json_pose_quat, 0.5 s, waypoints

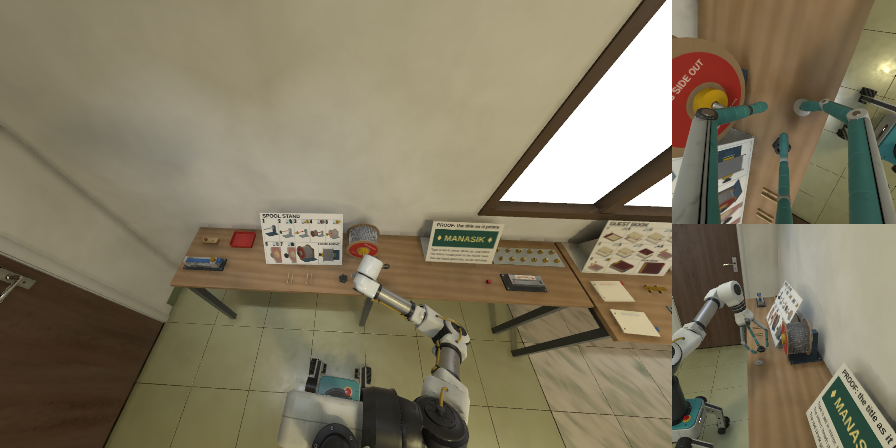R 560 -70 872, 34 -1 -94, -92 20 -33, 57, tips 0 -35 200, 31 18 199, -30 17 200. Base. Camera 67 4 1905, 60 9 -79, 14 -99 0
{"arm": {"position": [0.560, -0.070, 0.872], "rotation": [0.129, -0.623, 0.763, -0.113], "gripper": 0.057, "thumb": [0.000, -0.035, 0.200], "index": [0.031, 0.018, 0.199], "middle": [-0.030, 0.017, 0.200]}, "base": [0.000, 0.000, 0.000]}

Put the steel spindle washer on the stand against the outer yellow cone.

{"arm": {"position": [0.547, -0.073, 0.853], "rotation": [0.009, -0.609, 0.793, -0.007], "gripper": 0.058, "middle": [-0.030, 0.018, 0.200]}}
